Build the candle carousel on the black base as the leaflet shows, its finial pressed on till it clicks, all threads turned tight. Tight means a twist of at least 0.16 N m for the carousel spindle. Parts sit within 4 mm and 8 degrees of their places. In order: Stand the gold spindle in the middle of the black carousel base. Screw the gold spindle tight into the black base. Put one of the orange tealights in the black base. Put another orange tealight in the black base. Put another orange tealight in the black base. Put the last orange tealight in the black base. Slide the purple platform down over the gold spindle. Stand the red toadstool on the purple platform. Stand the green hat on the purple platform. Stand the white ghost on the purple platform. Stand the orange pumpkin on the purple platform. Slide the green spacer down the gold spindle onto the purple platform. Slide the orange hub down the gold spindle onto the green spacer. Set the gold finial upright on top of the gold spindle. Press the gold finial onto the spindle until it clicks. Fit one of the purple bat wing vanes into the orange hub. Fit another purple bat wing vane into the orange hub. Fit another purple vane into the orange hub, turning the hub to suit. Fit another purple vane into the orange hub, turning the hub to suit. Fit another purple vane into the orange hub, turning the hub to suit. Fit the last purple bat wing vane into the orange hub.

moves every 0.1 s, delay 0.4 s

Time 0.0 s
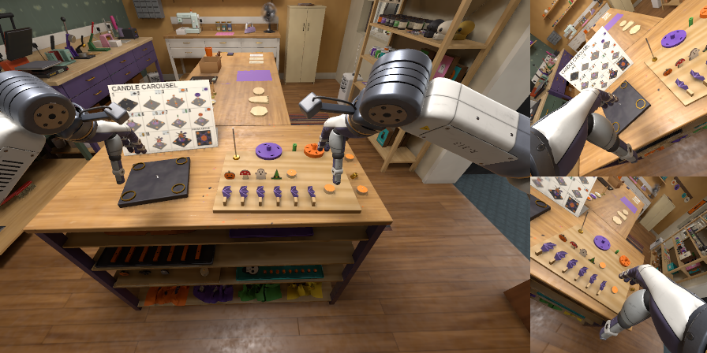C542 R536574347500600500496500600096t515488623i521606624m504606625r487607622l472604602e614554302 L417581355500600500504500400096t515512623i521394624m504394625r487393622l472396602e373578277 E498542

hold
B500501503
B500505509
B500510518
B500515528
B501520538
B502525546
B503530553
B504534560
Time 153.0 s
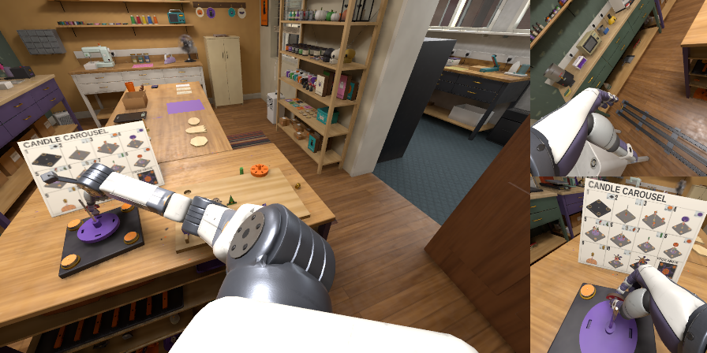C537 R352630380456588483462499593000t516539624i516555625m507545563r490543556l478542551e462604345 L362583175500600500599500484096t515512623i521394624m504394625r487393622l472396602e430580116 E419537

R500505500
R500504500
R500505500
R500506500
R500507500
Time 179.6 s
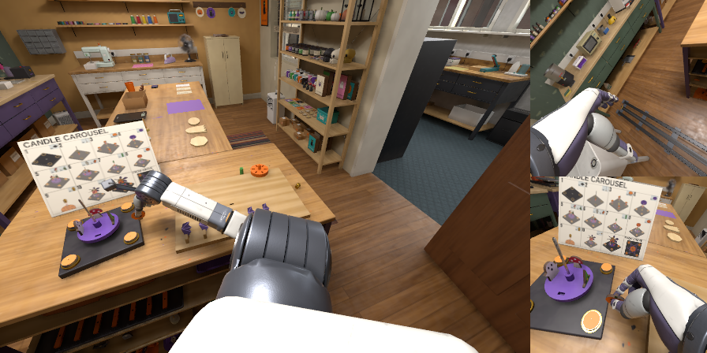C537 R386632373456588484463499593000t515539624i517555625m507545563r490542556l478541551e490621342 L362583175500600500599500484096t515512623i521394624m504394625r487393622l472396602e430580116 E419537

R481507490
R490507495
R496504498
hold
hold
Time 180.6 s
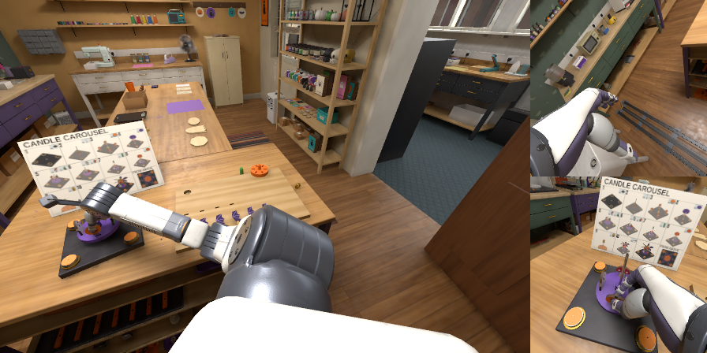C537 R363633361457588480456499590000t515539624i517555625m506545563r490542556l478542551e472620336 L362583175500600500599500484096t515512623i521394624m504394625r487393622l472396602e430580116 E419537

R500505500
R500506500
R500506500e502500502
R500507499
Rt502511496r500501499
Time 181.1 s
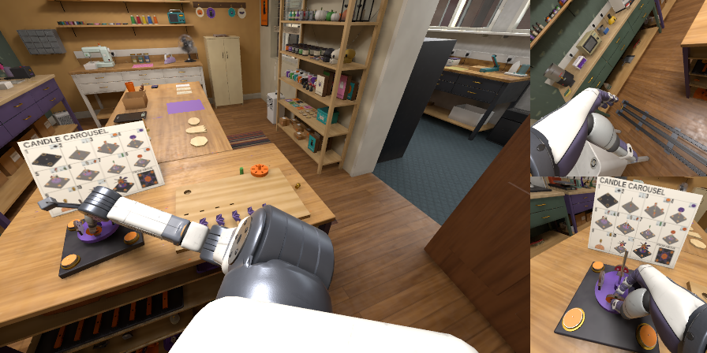C537 R363635361456588483460498592000t515539624i517555625m506545563r490542556l478542551e472621334 L362583175500600500599500484096t515512623i521394624m504394625r487393622l472396602e430580116 E419537

hold
hold
Rt502508497i501492497
Rt500503499i500497499
Rt500499500i500501500
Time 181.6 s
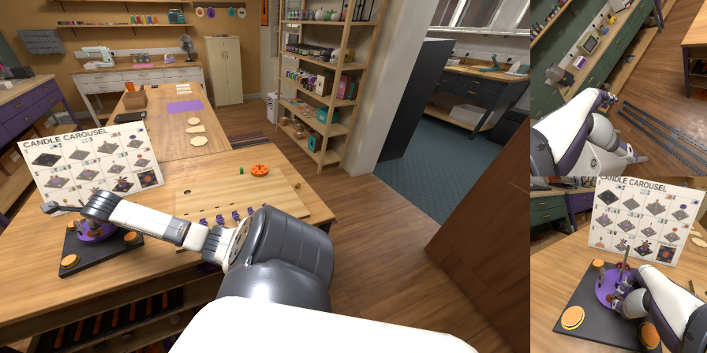C537 R363637361456588483460498591000t515539624i517555625m506545563r490542556l478542551e473621335 L362583175500600500599500484096t515512623i521394624m504394625r487393622l472396602e430580116 E419537

Rt500497500i500503500
Rt500495500i500505500
Rt500488500i499512500m500501503r500499502l501498502
Ri499510500m500499507r500498506l501498505
Rt500493500i499506500m500499504r500499505l500499504
Rm500499506r500499503l500499503
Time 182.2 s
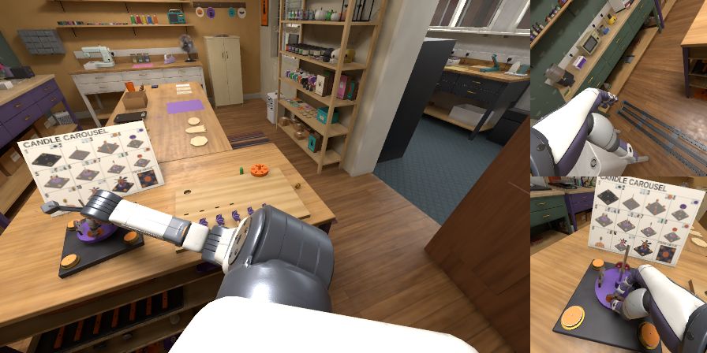C537 R363637361456588483460498591000t515537624i517557625m507545563r490543556l478542551e473621335 L362583175500600500599500484096t515512623i521394624m504394625r487393622l472396602e430580116 E419537

Rm500499505r500499505l500500502
R500499501
R502490501m500500502r500501503l501500502
R506480503m500500502r500500502
R515477509r500500501l500500502
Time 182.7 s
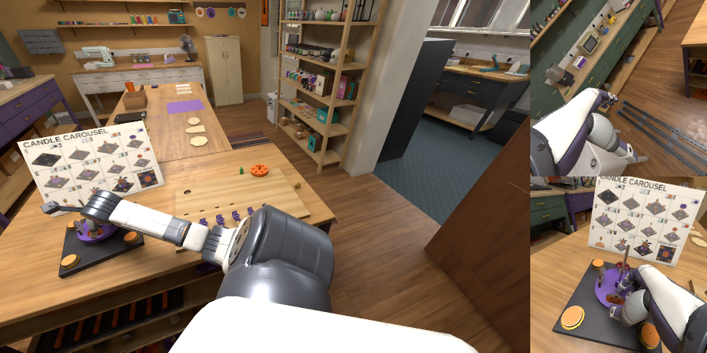C537 R363637361456588483460498591014t515526624i515568625m507544570r490541561l478539556e473621335 L362583175500600500599500484096t515512623i521394624m504394625r487393622l472396602e430580116 E419537

R525481517500501500500
R537486527500502500500l500500501
R545490536500503500500
R549493543500504499500
R549495545500505499500e540492519
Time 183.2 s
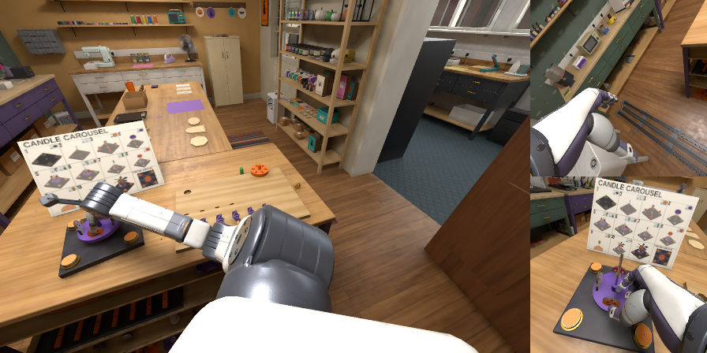C537 R367630363456588483460498592014t515526624i515568625m507543574r490540566l479539559e477620338 L362583175500600500599500484096t515512623i521394624m504394625r487393622l472396602e430580117 E419537

R549495547500506499500
R548496547500508499500
R547497547500509499500
R547498547500509499500
R549500547500510499500
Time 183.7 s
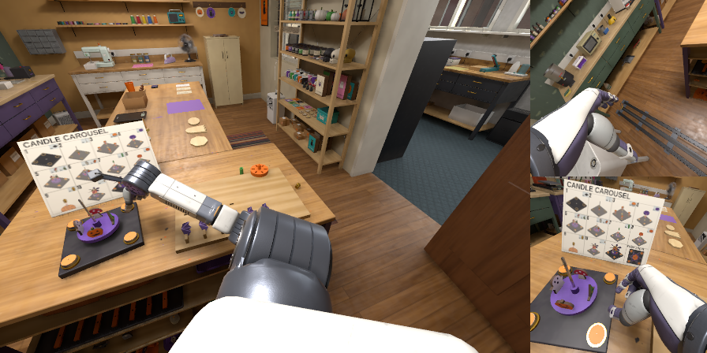C537 R391626383456589486466498594014t515526624i515568625m507543574r490540566l478539559e496617347 L362583175500600500599500484096t515512623i521394624m504394625r487393622l472396602e430580116 E419537

R549502547500510499500
R549505546500511499500
R550508546500511498500
R549510544500510498500e519495501
R549512544501509499500e517494502
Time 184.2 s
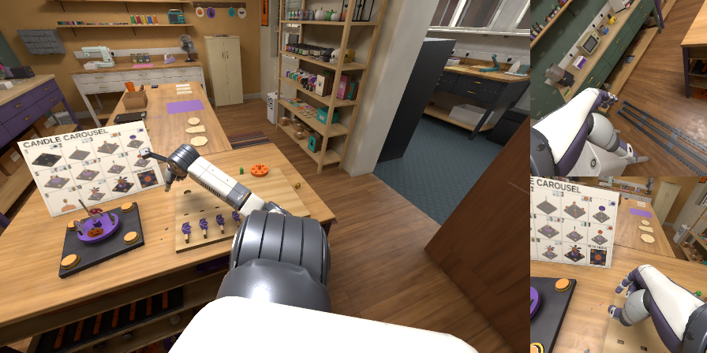C537 R415624408455589493482498598014t515526624i515568625m507543574r490540566l478539559e511615350 L362583175500600500599500484096t515512623i521394624m504394625r487393622l472396602e430580116 E419537

R549513544501509499500
R550514544500509499500
R548513544500507499500
R548514545501506499500
R546513542501505499500
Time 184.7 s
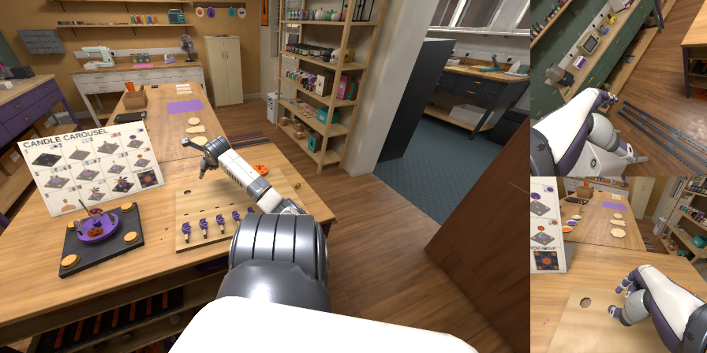C537 R441629431456590501499499600014t515526624i515568625m507543574r490540566l478539559e519612350 L362583175500600500599500484096t515512623i521394624m504394625r487393622l472396602e430580116 E419537

R542513537500504499500
R533510530
R524507523
R513503513501501500500
R505501505
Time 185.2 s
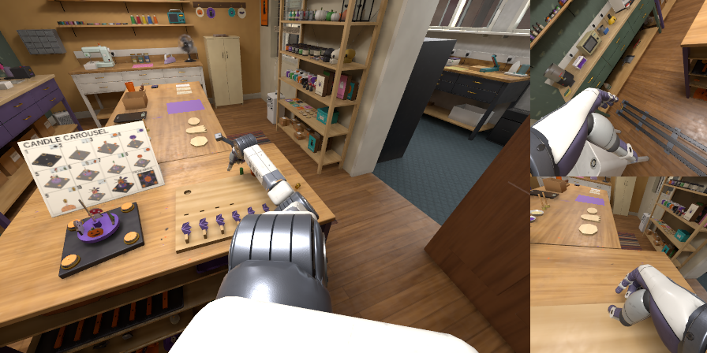C537 R465636453458590505510499600014t515526624i515568625m507543574r490540566l478539559e522607354 L362583175500600500599500484096t515512623i521394624m504394625r487393622l472396602e430580116 E419537

hold
hold
hold
hold
R498508500
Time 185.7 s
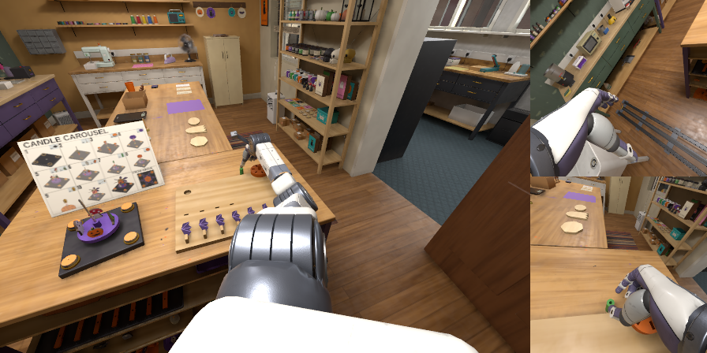C537 R474639461458590506511498599014t515526624i515568625m507543574r490540566l478539559e521604357 L362583175500600500599500484096t515512623i521394624m504394625r487393622l472396602e430580116 E419537

R496515500500500499500
R496518500
R496515501
R497513500
R498509500
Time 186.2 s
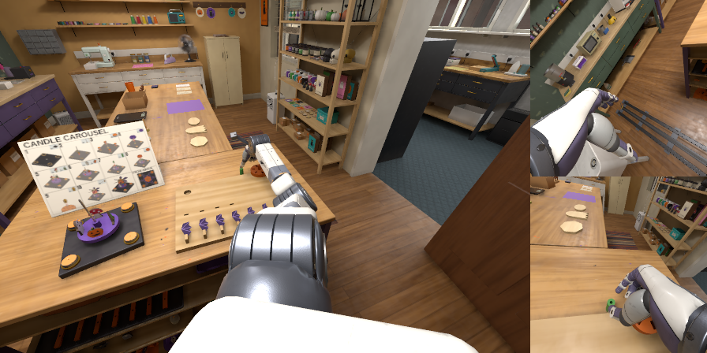C537 R473642461458591506511498599014t515526624i515568625m507543574r490540566l478539559e520604356 L362583175500600500599500484096t515512623i521394624m504394625r487393622l472396602e430580116 E419537

hold
R500502500
hold
hold
hold
